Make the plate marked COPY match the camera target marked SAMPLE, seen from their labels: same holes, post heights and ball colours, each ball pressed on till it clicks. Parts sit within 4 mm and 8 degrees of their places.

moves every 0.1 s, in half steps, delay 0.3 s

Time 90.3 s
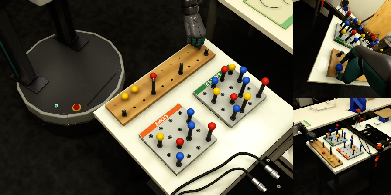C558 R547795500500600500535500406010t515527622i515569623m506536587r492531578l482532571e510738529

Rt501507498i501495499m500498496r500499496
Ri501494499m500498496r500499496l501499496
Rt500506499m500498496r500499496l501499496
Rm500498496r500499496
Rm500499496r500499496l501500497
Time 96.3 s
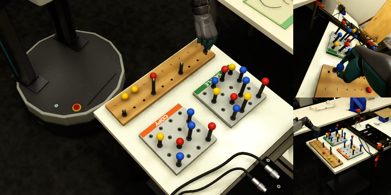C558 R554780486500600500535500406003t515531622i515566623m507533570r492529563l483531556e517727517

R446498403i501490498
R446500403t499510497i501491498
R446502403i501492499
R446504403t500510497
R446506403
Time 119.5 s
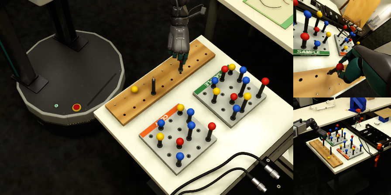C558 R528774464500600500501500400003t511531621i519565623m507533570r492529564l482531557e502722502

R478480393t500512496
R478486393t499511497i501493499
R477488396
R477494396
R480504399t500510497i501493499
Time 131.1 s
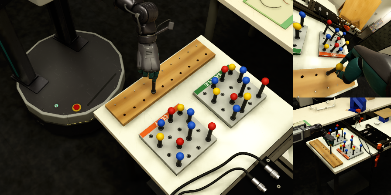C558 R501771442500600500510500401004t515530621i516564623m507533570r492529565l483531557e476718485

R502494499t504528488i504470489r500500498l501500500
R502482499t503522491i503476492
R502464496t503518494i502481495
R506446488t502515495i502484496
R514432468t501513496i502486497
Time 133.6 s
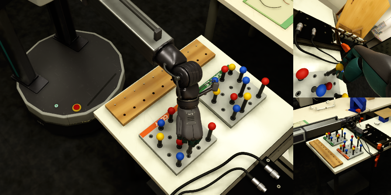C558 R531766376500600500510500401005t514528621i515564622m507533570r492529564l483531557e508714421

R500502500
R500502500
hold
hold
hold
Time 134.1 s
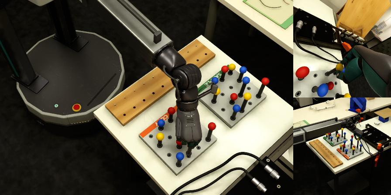C558 R531769376500600500510500401005t514528621i515564622m507533570r492529564l483531557e508717421

hold
hold
R500498500
hold
hold
Rt500509498
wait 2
R502502499
R502504496
R502508496
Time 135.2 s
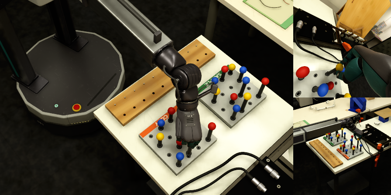C558 R531769376500600500510500401005t514528622i515564622m507533570r492529564l483531557e508717422

R502512499
R500510500
hold
hold
hold
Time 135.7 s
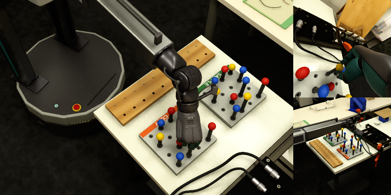C558 R532770376500600500510500401005t514528622i515564622m507533570r492529564l483531557e508719421

R500508503t500505499i500497500r500500499
R499516506t499500500i500501500r500500501l500500501
R498514504t500499500r499500500l499500500
Rr500500499l500500499
Rt501499500i500501500r500500499l501500500
R500496500t501499500l501500500
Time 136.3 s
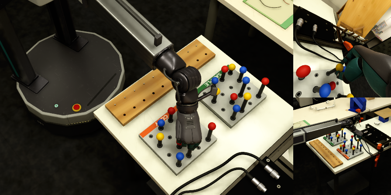C558 R531773377500600500510500401006t513527622i515565623m507533570r493529564l483531557e508721422

R500484500t500495500i499505501m500500501r500500501l500500501
R500470500t500492500i499509500m500502505r499501507l500500506
R500448500t501494500i500508500m500501510r499501506l500499507
R500426503t501498500m500500509l500501507
R498416518m500502509r500500505l500501504
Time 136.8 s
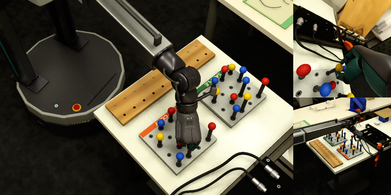C558 R531772377500600500510500401010t514525622i515567623m507533570r493529564l483530556e508720422

R498420538m500502507r500500505l500501503
R496434560r500500505
R493450573m500501503r499502504l500501506
R492468572
R495482558l500501504
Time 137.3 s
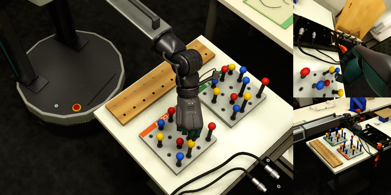C558 R531754381500600500510500401020t515520622i515575623m507535583r492530574l482531565e507704426

R499494533l500501502
hold
hold
R499500498
hold
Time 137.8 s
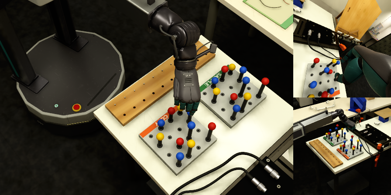C558 R529746397500600500510500401020t515520622i515575623m507536586r491532578l482532570e505697441

hold
hold
hold
hold
hold
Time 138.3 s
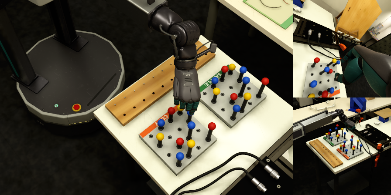C558 R529746397500600500510500401020t515520622i515575623m507536586r491532579l482532570e505697441

hold
hold
hold
hold
hold
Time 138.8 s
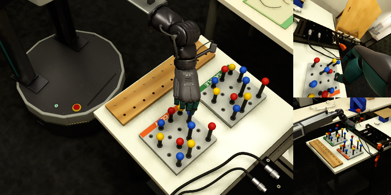C558 R529746397500600500510500401020t515520622i515575623m507536586r491532579l482532570e505697441

done
